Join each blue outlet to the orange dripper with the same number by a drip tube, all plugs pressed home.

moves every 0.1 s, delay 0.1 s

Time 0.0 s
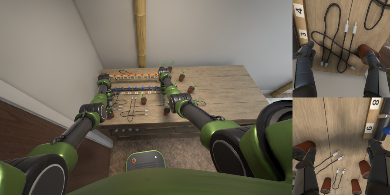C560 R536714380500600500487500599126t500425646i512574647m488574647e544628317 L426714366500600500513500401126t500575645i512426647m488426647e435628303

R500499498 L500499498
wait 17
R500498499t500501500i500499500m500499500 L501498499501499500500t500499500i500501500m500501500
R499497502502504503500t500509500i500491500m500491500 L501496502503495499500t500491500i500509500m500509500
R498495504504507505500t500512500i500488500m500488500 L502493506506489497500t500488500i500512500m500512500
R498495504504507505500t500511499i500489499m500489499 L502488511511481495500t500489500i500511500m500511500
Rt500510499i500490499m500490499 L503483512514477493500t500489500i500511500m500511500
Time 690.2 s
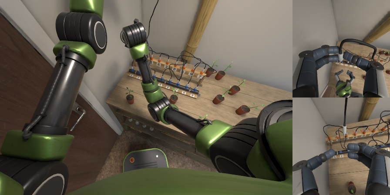C560 R490599401529571564589505454027t500477629i512521631m488522631e518626309 L488528423513574566596508472006t500511628i512489630m488488630e456545329

R519492517498505501500
R511495510
hold
hold
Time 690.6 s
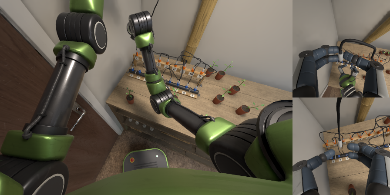C560 R498596409532574559585504448027t500477629i512521631m488522631e520621316 L488527423513574566596508472006t500511628i512489630m488488630e456545329

L500499498
hold
hold
hold
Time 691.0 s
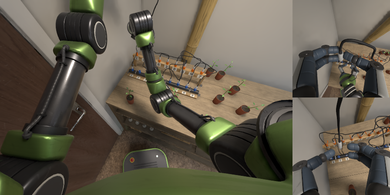C560 R498596409532574559585504448027t500477629i512521631m488522631e520621316 L488527423513574566596508472006t500511628i512489630m488488630e456545329

R503511509498499500500
R506523518496498499500
R509528522495498499500
R509524518
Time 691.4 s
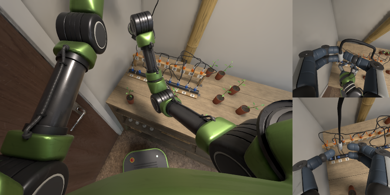C560 R499599412532575558586503449027t500477629i512521631m488522631e521621317 L488527423513574566596508472006t500511628i512489630m488488630e456545330

R506513510
R503506503
hold
R500499498500500500500
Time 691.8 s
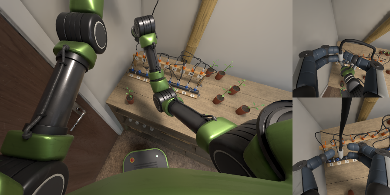C560 R501606417532576556586501450027t500477629i512521631m488522631e524621317 L488527423513574566596508472006t500511628i512489630m488488630e456545329

hold
hold
R500498499500501502500t500504500i500495500m500496500
R500497499501502503500t500505500m500495500
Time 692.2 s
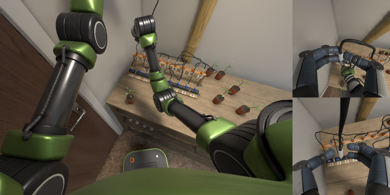C560 R501606417532576556586501450027t500477629i512521631m488522631e524621318 L488527423513574566596508472006t500511628i512489630m488488630e456545329

Rt500505500i500495500m500495500
Rt500505500i500495500m500495500
Rt500505500i500495500m500495500
Rt500505500i500495500m500495500
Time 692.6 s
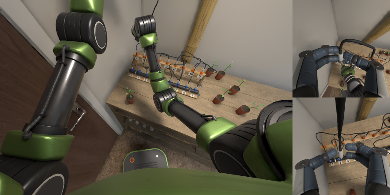C560 R501605417531577556585504448016t500483629i512516631m488516631e524621318 L488527423513574566596508472006t500511628i512489630m488488630e456545329

Rt500501500i500499500m500499500
Rt500502499i500498499m500498499
Rt500505497i500496498m500496498
Rt500507496i500494497m500494497
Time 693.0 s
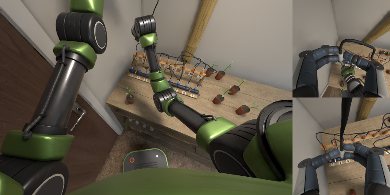C560 R501605417531577556585504448009t500487629i512512631m488513631e524621317 L488527423513574566596508472006t500511628i512489630m488488630e456545329

hold
hold
hold
hold
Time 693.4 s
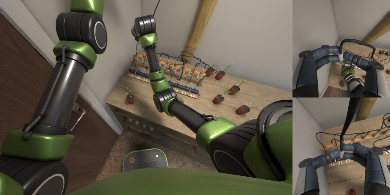C560 R501605417531577556585504448005t500489628i512511630m488511630e524621318 L488527423513574566596508472006t500511628i512489630m488488630e456545329

hold
hold
hold
hold
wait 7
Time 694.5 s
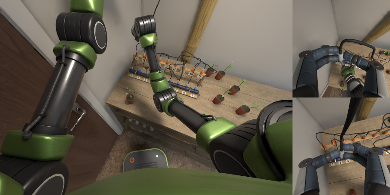C560 R501605417531577556585504448005t500489627i512511630m488511630e524621317 L488527423513574566596508472006t500511628i512489630m488488630e456545329

hold
hold
hold
hold
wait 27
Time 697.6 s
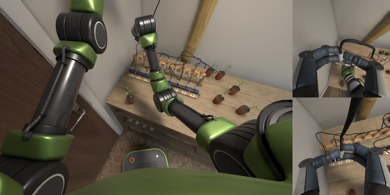C560 R501605417531577556585504448004t500489627i512511630m488511630e524621317 L488527423513574566596508472006t500511628i512489630m488488630e456545329

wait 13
Li500506497m500505498
hold
hold
hold
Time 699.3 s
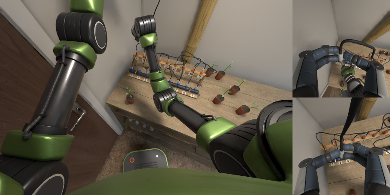C560 R501605417531577556585504448004t500489627i512511630m488511630e524621317 L488527423513574566596508472006t500511628i512489630m488488631e456545329

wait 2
R503504500505498500500t500506497i500494497m500494497 L497508501503499500500t500493496i500507496m500507497
R508509501509496500500t500509495i500492496m500492496 L493520504507498499500t500490494i500508495m500508496
R515515501515494501500 L488539506511496498500i500509495
R520515500518493503500m500491495 L484554505515494496500m500509496
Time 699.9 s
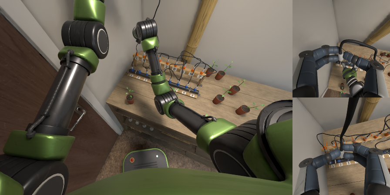C560 R503607418529573562587507451003t500491627i512510630m488511631e525624316 L486531425512570570596509474005t500511628i512489630m488488631e455550330

R524512498518494506500i500491495 L483567502516493495500
R525506496516495508500 L485574498516492493500
R524500495512497510500i500492496 L488576496515492492500
R522496496507498512500 L489577495515492491500
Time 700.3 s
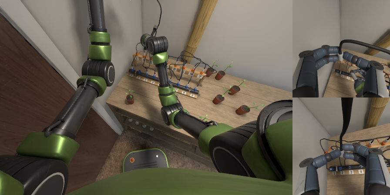C560 R510611417519560577589523460003t500491627i512510630m488511631e534636305 L481555426510555583599506484005t500511628i512489630m488488631e453584328

R519493499503498513500 L490577494513492491500
R517492502500498513500 L491578494512492492500
R514492505498497511500 L492578493510493494500
R512492507498497509500 L493578491509495495500
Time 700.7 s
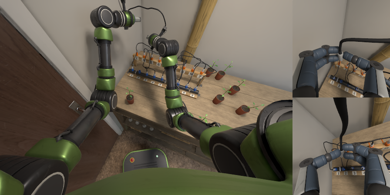C560 R517609418508559580585538463003t500491627i512510631m488511631e541639302 L477582425506540591600498494005t500511628i512489630m488488631e450615314

R509496510499498502500 L496577489508499498500
R506502513500499495500t500507497i500493496m500492496 L499576488507504501500
R501509516504500484500 L508570489506512505500
R497515518508501474500 L515561490505518508500
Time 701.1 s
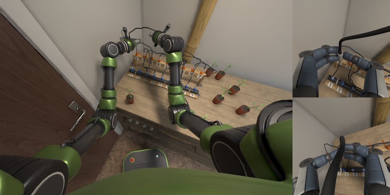C560 R520608422506560580586538465003t500491627i512510631m488511631e543637306 L476609422507531595600496494005t500511628i512489630m488488631e448634297

R493518515510501470500t500506497 L521546492505521508500
R491516510510500471500m500493496 L521533493504521507500
R490512505508499475500t500505498i500494497 L519523494504519505500
R491508503507499479500 L515521494504516503500
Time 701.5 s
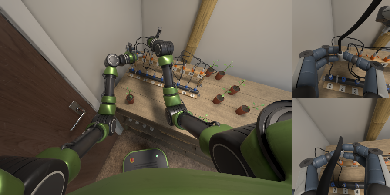C560 R518614428525546585594510467003t500491627i512510631m488511631e540638304 L484626419527528592595507470005t500511628i512489630m488488631e447638291

R492505501505499484500t500502500i500496498m500495498 L511527495503512502500
R494503500504499489500 L508537495502508501500
Rt500498502i500499500m500502502 L504548497
R499500499501500498500t500499501m500501501 L502554498501502500500
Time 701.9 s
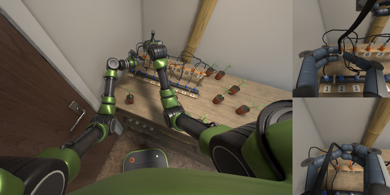C560 R516616429531535588595495469000t500493627i512508630m488506629e537639302 L488636418539525589590510457005t500511628i512489630m488488631e446638292

L500552498
Ri500499500 L500546498
L500537498
Rt500500501 L500528499
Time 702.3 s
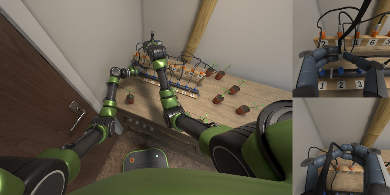C560 R516616429532535588595494469000t500492628i512507630m488507630e537639302 L488655418540524588589510456005t500511628i512489630m488488631e446639290

L500516499
hold
Rt500498500i500502500m500502501
hold
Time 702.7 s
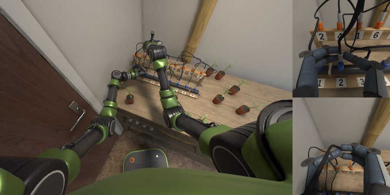C560 R516616429532535588595494469000t500492629i512507630m488507630e537639302 L488661418540524588589510456005t500511628i512489630m488488631e446639290

Rt500498501i500503501m500502501
hold
hold
hold
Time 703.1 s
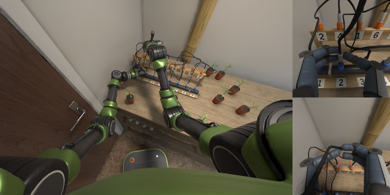C560 R516616429532535588595494469003t500490630i512510631m488509630e537639302 L488660418540525588589510456005t500511628i512489630m488488631e446639290

hold
L500497499t500491495i500508496m500508495
L500495499t500492496i500507497m500507496
L500491500500499500500t500493496
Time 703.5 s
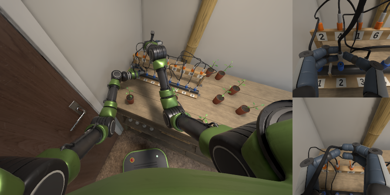C560 R516616429532535588595494469003t500489630i512510631m488509631e537639302 L488660418540525588589510456005t500511628i512489630m488488631e446639290

L499486500i500506497
L497480502499497501500m500506497
L495475504499496502500t500493497
L492468506499493503500t500494497
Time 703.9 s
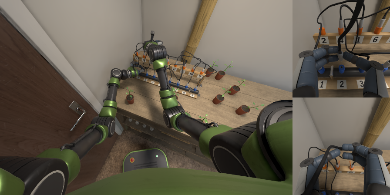C560 R516616429532535588595494469003t500489630i512510631m488509631e537639302 L487655419538525589590511458005t500511628i512489630m488488631e446639290

L490461507499491503500
L488452508498490503500
L487444509498488502500
L486435509498487501500
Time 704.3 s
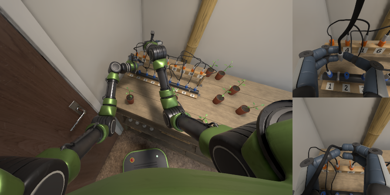C560 R516616429532535588595494469003t500489630i512510631m488509631e537639302 L483641422528528592594513468005t500511628i512489630m488488631e446639290

L485429509497486499500
L486422509496487498500
L487420509494487498500
L490418509492488498500
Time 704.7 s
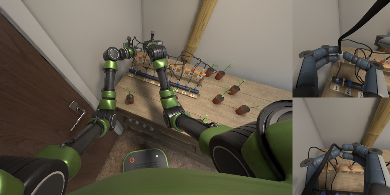C560 R516616429532535588595494469003t500489630i512510631m488509631e537639302 L478616426513532594598511483005t500511628i512489630m488488631e447634297

L494418509491489498500
L499418508489491498500i500505497
L503419507487493498500
R500499498 L506418504484494499500
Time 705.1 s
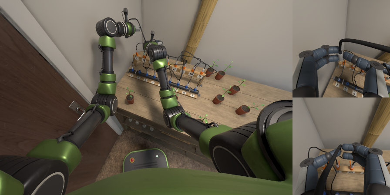C560 R516616429532535588595494469003t500489630i512510631m488509631e537639302 L476588429502543590600508494005t500511628i512489630m488488631e450620311

L509418501483495500500
L511420495483495501500
L512423491484496501500
L512429487486496501500
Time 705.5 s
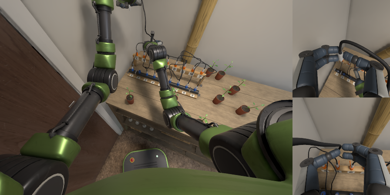C560 R516616428532535588595494468003t500489630i512510631m488509631e537639302 L479560429497560580600507499005t500511628i512489630m488488631e455592325

L511435485488496501500
L511445484490496501500
L509452485491496500500
L510459486493496500500
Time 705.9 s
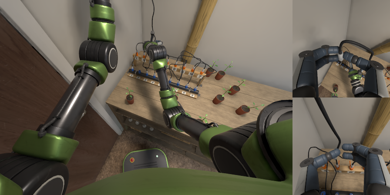C560 R516616428532535588595494468003t500489630i512510631m488509631e537639302 L483538425492571570600508503005t500511628i512489630m488488631e459565330

L509464487494496500500
L506476490
hold
hold
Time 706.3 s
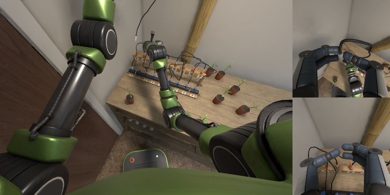C560 R516616428532535588595494468003t500489630i512510631m488509631e537639302 L486527421489576564599509506005t500511628i512489630m488488631e462549329

hold
hold
hold
hold
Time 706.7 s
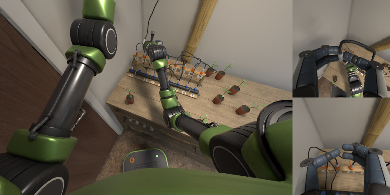C560 R516616428532535588595494469003t500489630i512510631m488509631e537639302 L486527421489576564599509506005t500511628i512489630m488488631e463549329

hold
L499499498
hold
hold
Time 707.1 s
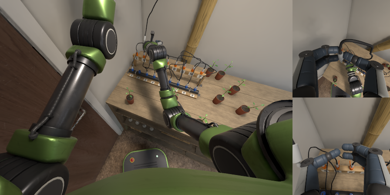C560 R516616428532535588595494469003t500489630i512510631m488509631e537639302 L486527421489576564599509506005t500511628i512489630m488488631e463549329

hold
hold
hold
hold
